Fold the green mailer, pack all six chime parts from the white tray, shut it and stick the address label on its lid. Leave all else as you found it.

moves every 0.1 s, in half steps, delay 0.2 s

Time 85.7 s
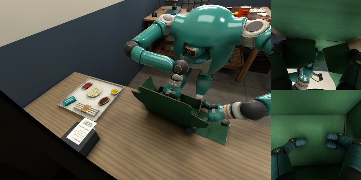C543 R531644364476594475417493555047t500468630i512532631m488532630e488585426 L560639347436564541446500416126t500597630i512419641m488403632e667582342

L497498501t500494504i500508503m500505503
L497500501t500493504i500509503m500505502
L497502501t500493504i500509504m500505502
Rt500497502 L497504501t500490506i500512505m500507503
Lt500489508i500515507m500507504
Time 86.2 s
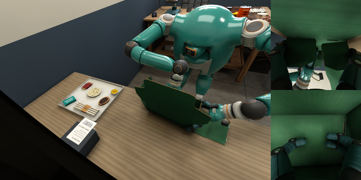C543 R531644364475594475417493555047t500468630i512532631m488532630e488585426 L560639347435564542446500416126t500592633i512423643m488409636e668582342

Rm500500503 Lt500489507i500517507
Li500517506m500510505
Lt500491505i500520507m500510505
Lt500491505i500521507m500510505
R505510506499500497500 Lt500495503i500510504m500503502
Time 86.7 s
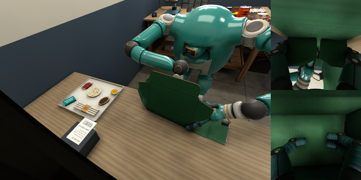C543 R531644364475594475417493555047t500468630i512532631m488532630e488585426 L560639347435564542446500416126t500586638i512425645m488418640e668582342

R509490511497502493500 Lt500499500i500499500m500497499
R510470517496504492500 Lt500501499i500498499m500495497
R507454515495504494500t500500499 Lt500501499i500498499
R506462512496504495500t500501498m500500498
R504482505t500502498
